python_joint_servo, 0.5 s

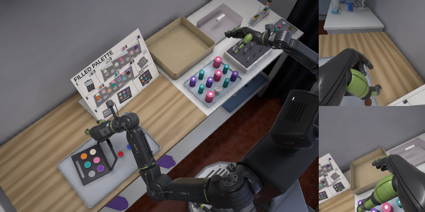R joints 17 70 2 119 -110 54 -95, 505 -305 294, 41 75 -52, 86 -51 -7, 96, tips 15 -12 123, 21 106 124, 4 106 125, -13 107 122, -28 104 102. L joints 44 31 -21 84 -6 -87 111, 651 414 163, 68 0 -73, 0 -100 0, 28, tips 15 -17 124, 15 -77 125, 7 -43 74, -10 -40 66, -21 -39 59. Torso joints 384. Base. Camera 72 558 1378, 33 -32 -89, -67 -74 1
right.servo_j([0.292, 1.226, 0.036, 2.079, -1.920, 0.942, -1.659])
right.gripper.move(0.096)
right.move_thumb(0.015, -0.012, 0.123)
right.move_index(0.021, 0.106, 0.124)
right.move_middle(0.004, 0.106, 0.125)
right.move_ring(-0.013, 0.107, 0.122)
right.move_little(-0.028, 0.104, 0.102)
left.servo_j([0.771, 0.534, -0.366, 1.470, -0.096, -1.527, 1.934])
left.gripper.move(0.028)
left.move_thumb(0.015, -0.017, 0.124)
left.move_index(0.015, -0.077, 0.125)
left.move_middle(0.007, -0.043, 0.074)
left.move_ring(-0.010, -0.040, 0.066)
left.move_little(-0.021, -0.039, 0.059)
torso.move(0.384)
base.move(0.000, 0.000, 0.000)

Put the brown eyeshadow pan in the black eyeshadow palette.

right.servo_j([0.284, 1.225, 0.041, 2.080, -1.920, 0.939, -1.660])
left.servo_j([0.931, 0.232, -0.493, 1.162, -0.413, -1.765, 2.260])
left.gripper.move(0.027)
torso.move(0.385)
